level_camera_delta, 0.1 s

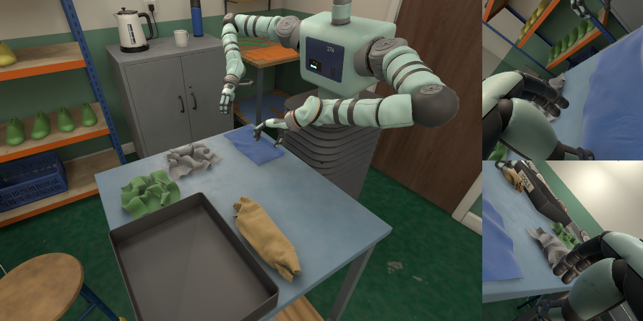R -65 506 1002, -14 91 -39, -28 -41 -87, 31, tips 13 18 104, 18 61 105, 3 61 105. L 85 505 778, -27 96 9, 89 28 -35, 52, tips 13 -7 104, 18 -71 105, 3 -71 105. Base. Camera 576, -1 60 80, 100 1 0

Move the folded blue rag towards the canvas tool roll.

R495495502505491497500t500500500i500500500 L492497514498515493501t500501500i500500500m500500500 B500500500
